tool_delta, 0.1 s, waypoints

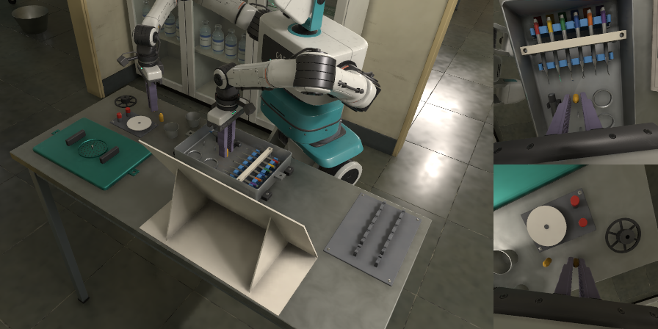R -283 840 1246, 0 100 0, -45 0 89, 13. L -20 837 1016, 0 100 0, -55 0 -83, 23. Base. Camera 1714, 3 66 75, 100 -5 0

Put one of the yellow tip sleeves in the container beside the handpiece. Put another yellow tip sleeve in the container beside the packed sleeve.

R496487453501500501487 L514503453501500500501 B500500500
